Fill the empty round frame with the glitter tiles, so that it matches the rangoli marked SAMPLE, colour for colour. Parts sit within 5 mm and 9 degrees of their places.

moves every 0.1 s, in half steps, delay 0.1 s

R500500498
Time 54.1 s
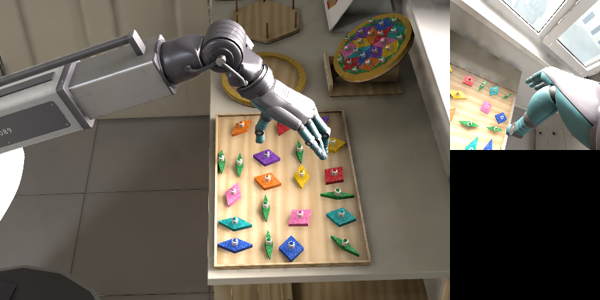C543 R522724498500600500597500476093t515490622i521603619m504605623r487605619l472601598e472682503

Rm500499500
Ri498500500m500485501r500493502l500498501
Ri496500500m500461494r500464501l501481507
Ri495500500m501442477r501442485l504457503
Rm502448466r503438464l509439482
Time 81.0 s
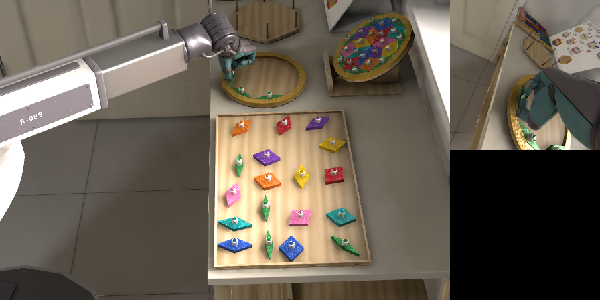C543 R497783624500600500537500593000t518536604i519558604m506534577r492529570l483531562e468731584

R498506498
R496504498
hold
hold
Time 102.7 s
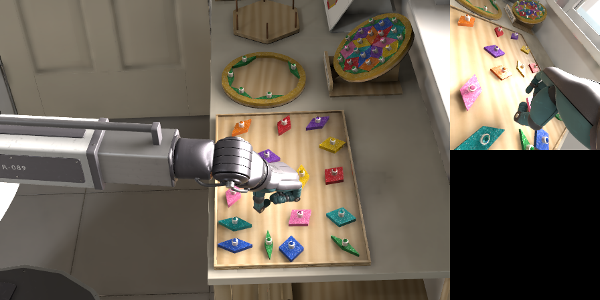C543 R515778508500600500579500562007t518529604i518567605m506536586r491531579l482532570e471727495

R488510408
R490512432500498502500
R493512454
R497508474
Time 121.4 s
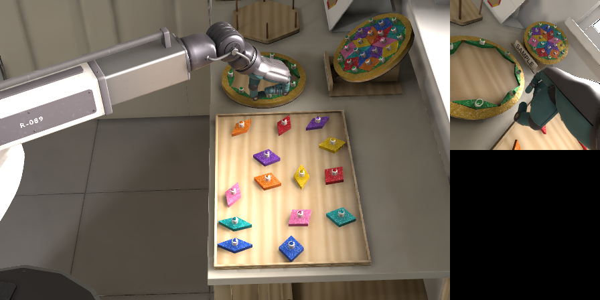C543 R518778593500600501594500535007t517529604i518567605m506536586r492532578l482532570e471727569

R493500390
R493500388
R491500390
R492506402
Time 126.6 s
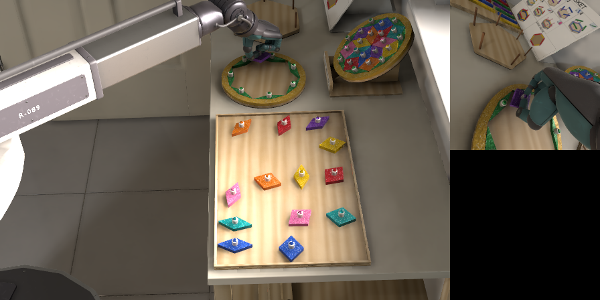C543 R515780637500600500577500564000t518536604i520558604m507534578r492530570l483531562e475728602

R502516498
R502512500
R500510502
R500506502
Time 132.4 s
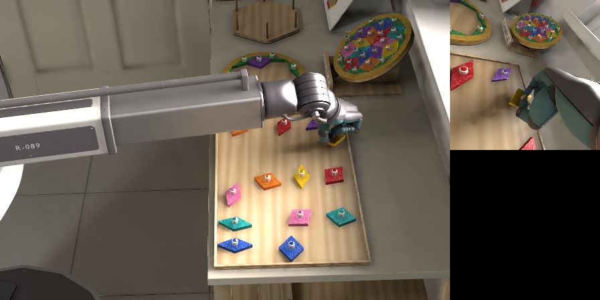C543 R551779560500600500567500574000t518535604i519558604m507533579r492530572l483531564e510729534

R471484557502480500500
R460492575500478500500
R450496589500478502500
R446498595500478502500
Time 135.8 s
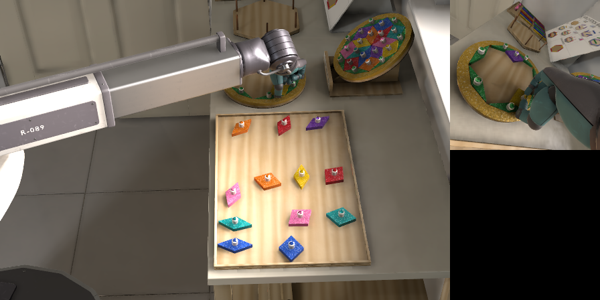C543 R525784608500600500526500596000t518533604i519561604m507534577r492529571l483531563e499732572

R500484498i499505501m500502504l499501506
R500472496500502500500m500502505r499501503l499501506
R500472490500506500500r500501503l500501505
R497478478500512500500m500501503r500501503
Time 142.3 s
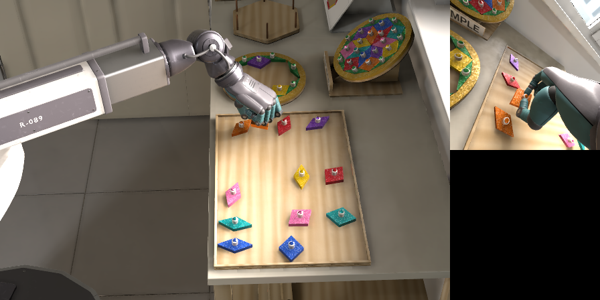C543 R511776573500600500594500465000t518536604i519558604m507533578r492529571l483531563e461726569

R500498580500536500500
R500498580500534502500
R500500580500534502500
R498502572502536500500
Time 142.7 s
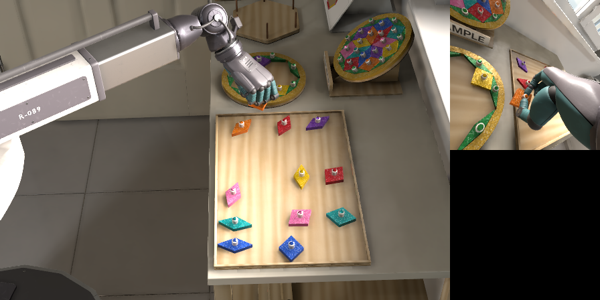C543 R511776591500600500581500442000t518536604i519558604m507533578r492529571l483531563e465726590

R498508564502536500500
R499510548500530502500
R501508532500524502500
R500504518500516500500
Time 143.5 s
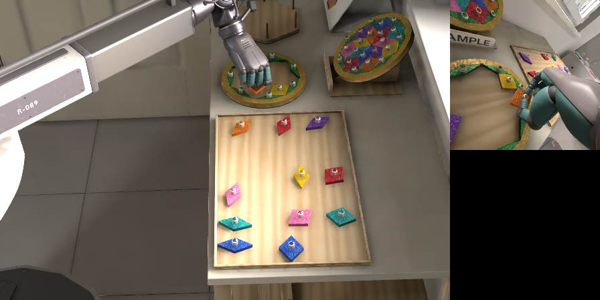C543 R510778607500600500559499419000t518536604i519558604m507533578r492529571l483531563e471728612

R500510498502504502500
R500520498502506502500
R500522498500504500500
R500518498500502500500
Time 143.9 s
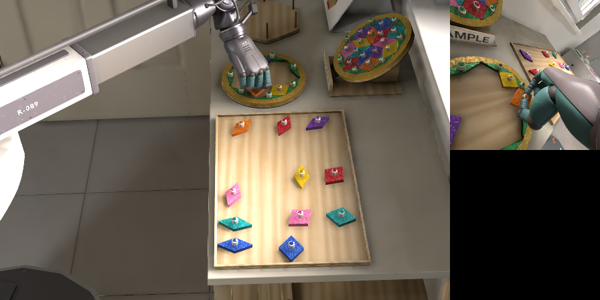C543 R510781607500600500557500418000t518536604i519558604m507533578r492529571l483531563e472729612

R500514496
R502510494
R500508492
R500506490
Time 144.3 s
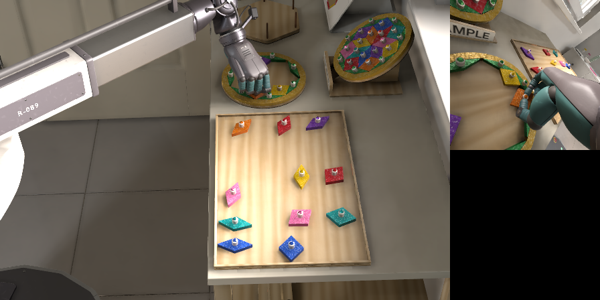C543 R510783607500600500556500417000t518535604i519557603m507533578r492529571l483531563e472732612

R502506492
hold
hold
R502492496
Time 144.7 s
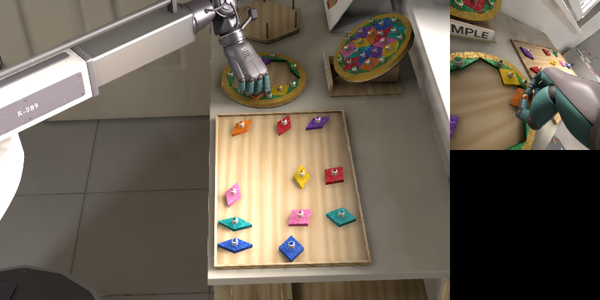C543 R509784606500600500556500417000t518535604i520557602m506533578r492529571l483531563e471732611

R502476496
R502466498
R500468502
R500486504
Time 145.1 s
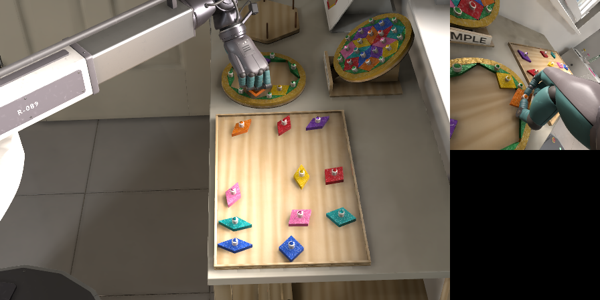C543 R510779606500600500556500417000t518535604i519558604m506533578r492529571l483531563e472728611

R502500504
R502504502
R502502500t501502499m500500499r500500498l501500500
hold
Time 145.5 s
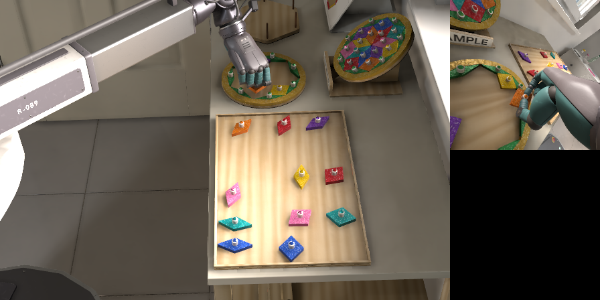C543 R510778607500600500556500417000t518535604i519558604m506533578r492529571l483531563e472727612

hold
R502510498500502500500
R502520498500504500500
R502522498
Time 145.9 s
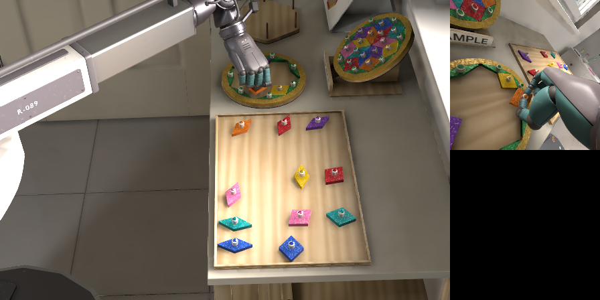C543 R510780607500600500555500417000t519535605i519558604m507533577r492529570l483531562e472728612

R500518496
R500514496
R502510494
R502506494
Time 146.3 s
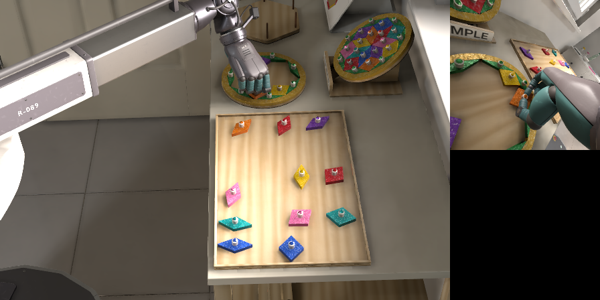C543 R510783607500600500555500416000t519535604i519558603m507533577r492529570l483531562e472732612

R500508492
hold
R502506494
Rt500502498i500499501
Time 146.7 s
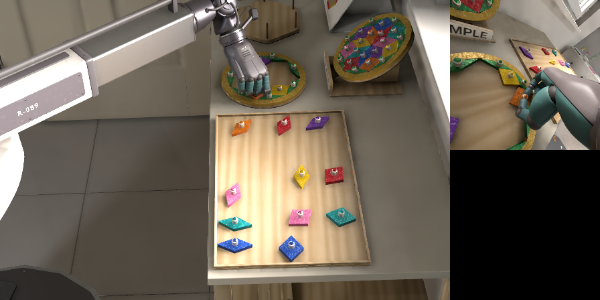C543 R510784606500600500555500416000t519535604i520557602m507533577r492529570l483531562e472732612

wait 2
R502492496
R502478496
R502466498500496500500
R502466500500492500500t499501498m500500501
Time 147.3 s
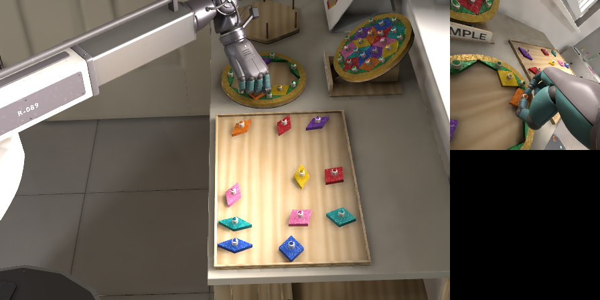C543 R510782606500600500555500416000t519536604i519558604m507533577r492529570l483531562e472730611

R502484502500490500500l500500501
R502500502500492500500t499501499i500497498
R500506500500494500500m500501501r499500499
hold
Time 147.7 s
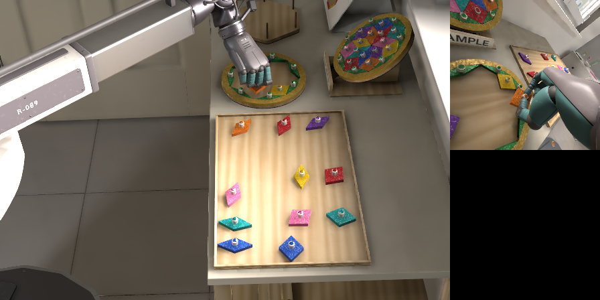C543 R510778606500600500560500420000t519536604i519559604m507533578r492529570l483531562e471727611

hold
hold
R502510498502502500500
R502520498502504500500
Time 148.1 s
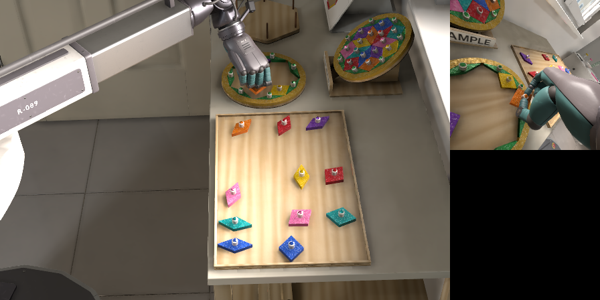C543 R510778606500600500561500421000t518536604i519559604m507534578r491529570l482531562e470727611

R502522498
R502518498
R500514498
R500510496
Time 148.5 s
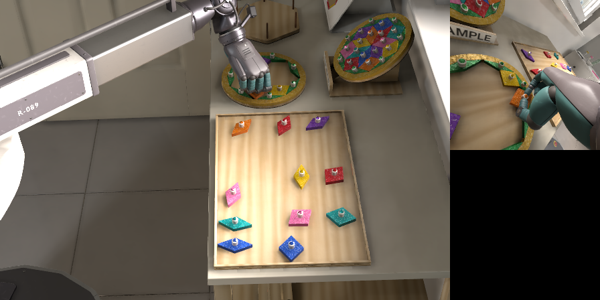C543 R510783606500600500559500419000t518536604i519558604m507534578r491529570l482531562e471731611

R500508494
R502508492
R502506492
hold
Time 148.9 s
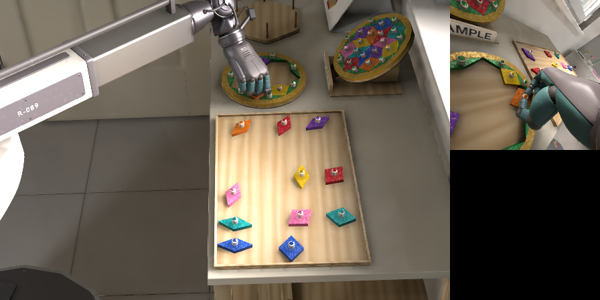C543 R510784606500600500559500420000t518535604i519557602m507534578r491529570l482531562e470732610

hold
Rt500502498i500499501
R502504494m500500499
R502492494
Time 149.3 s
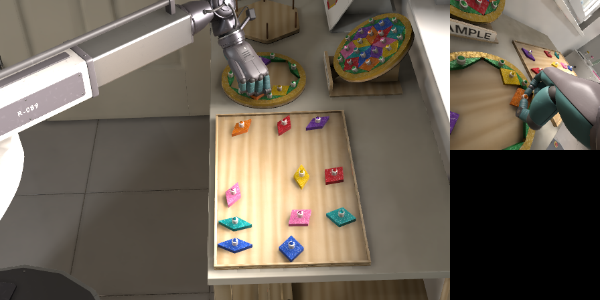C543 R510784606501600500559500420000t519535604i519557602m507534578r491529570l482531562e470732610

R502476494500502502500r500500498
R502466500500504502500
R500468504500508500500r500500499
R500488506500510500500
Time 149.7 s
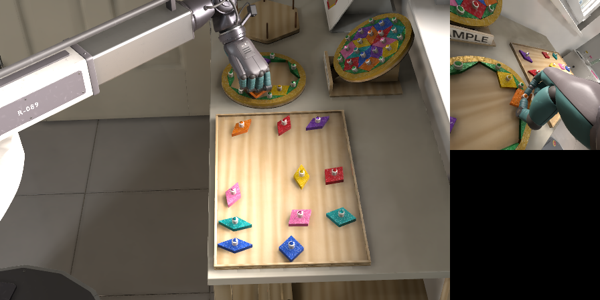C543 R510780605500600500558500419000t519536604i519558604m507534577r492529570l482531562e471728610

R500504504500512500500t499501499m500500501
R502508502
hold
hold
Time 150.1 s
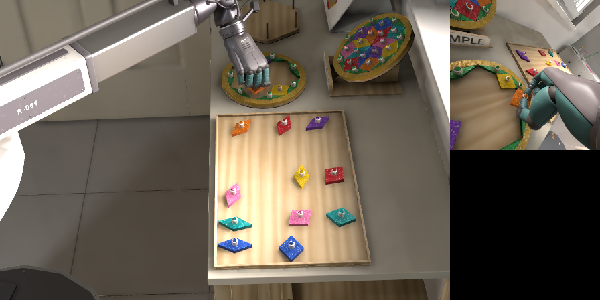C543 R510779607500600500552500415000t518536604i519558604m507534578r492529570l482531562e472728613

hold
R500486498
R500472498
R500472500506500498500
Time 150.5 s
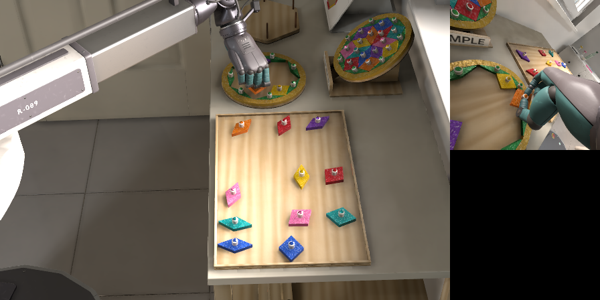C543 R510778607500600500552500415000t518536604i519558604m507534578r492529570l482531562e472727613

R500486504510500494500
R498510506514500490500
R498530506516500490500
R500536502
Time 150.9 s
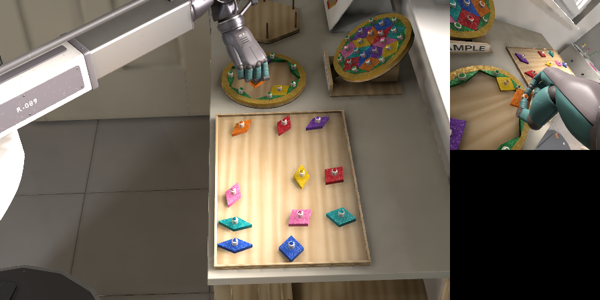C543 R510775608504600506553503415000t518536604i519558604m507534578r492529570l482531562e470724611

R502532500
R502526498
R500522498
R500516498
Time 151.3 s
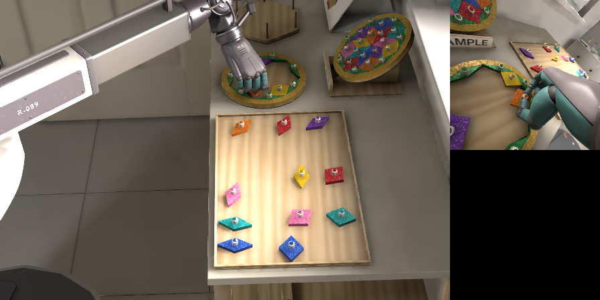C543 R510782609507599510553505415000t518536604i519558604m507534578r492529570l482531562e469730610

R500510498
R502506498
hold
hold
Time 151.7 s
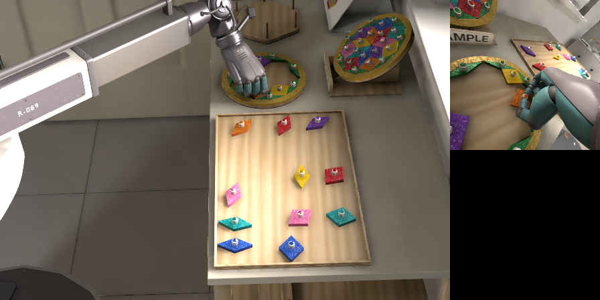C543 R509785609507599510553505415000t518535604i519558604m507534578r492529570l482531562e469732610

hold
R500500498t500501500i500499500r500501500
Rt501500500i500500501r500500499l501500500
R502500498t500499500i500501500r500500499l500500499
Rr500499500l500500499
Rt500498500i500501500l500500501
Rt500498500i500502500l500500501
Rt500494501i499506501
R500496498t499494500i498509502m500501503r500501503l500501502
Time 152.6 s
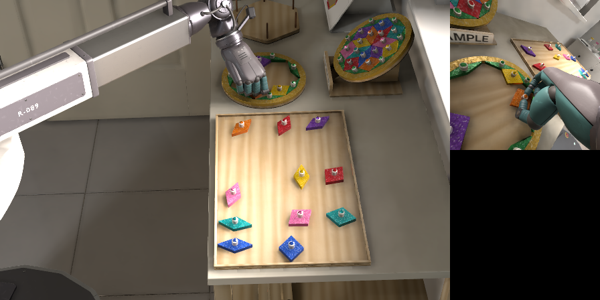C543 R509785609507599510553505415000t518533604i519559604m507534578r492529570l482531562e469732610

R500484496i498510502r500502505l500502504
R500472496t499499499i498508501m500501503
R502466498494496502500t500501499i500501500m500501503r499501504l500501505
R504472502490492506500i500497500m500501503r499501503l500500504
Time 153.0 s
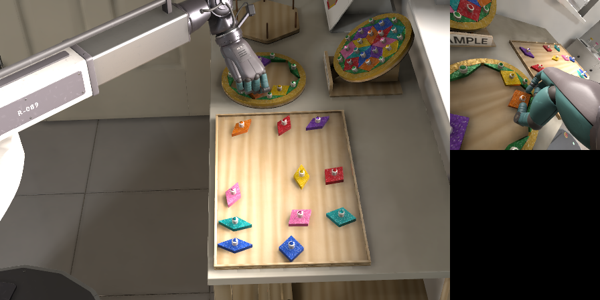C543 R509782608507599510553505415009t517527604i517569605m507535581r492530575l482532566e469730609

R504488502486488510500t500501500m500501503l500500504
R504502500486488510500m500501503l500500502
R504506500490492506500
Rm499501502
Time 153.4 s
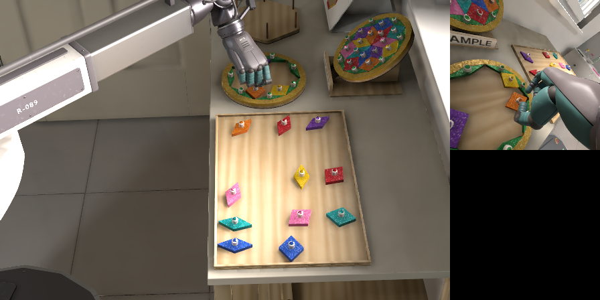C543 R510779609500600502559501419007t517529604i518567605m507536585r491531578l482532570e471727612

hold
hold
R500514498t500501500i500498499m500500501
R500528498t501505500i501495499
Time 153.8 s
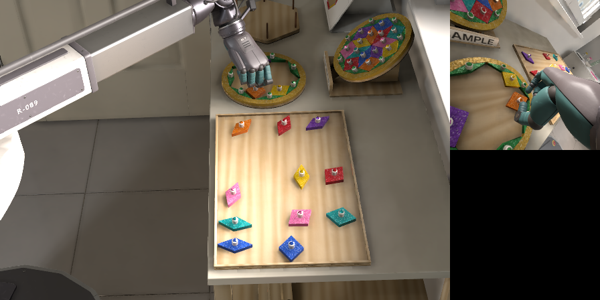C543 R510779609499600500560500420007t517529604i518567605m506536586r491531578l482532570e471728613

R500528498
R502516498t500504500i500495499
R502506498i501495499
Rt500501500i501495499
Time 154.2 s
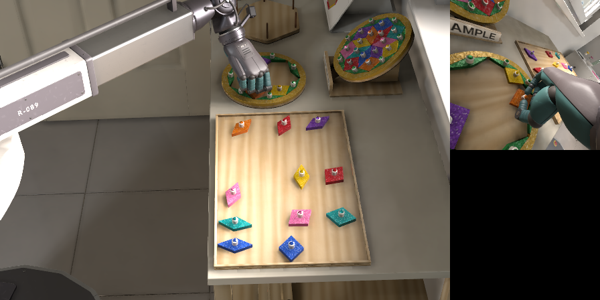C543 R510784609499600500560500420001t518533604i518562604m506536587r491531578l482532570e471732613

Rt500502500i501496499
Rt500499499i500499499
Rt500501499i500498499m500499497r500499497l501500498
R500500498m500498496r501499496l501499496
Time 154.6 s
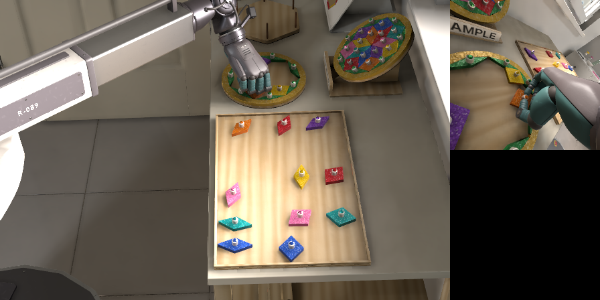C543 R510784609500600500560500420000t517534604i519558604m506536587r491531578l482532570e471732613

R500498498t500503499i500497499m500498496
R500484498m500498496r500499496l501499496
R502470498t500503499m500498496r500499496
R502466498500494500500t500502499m500499496r500499496l501500498
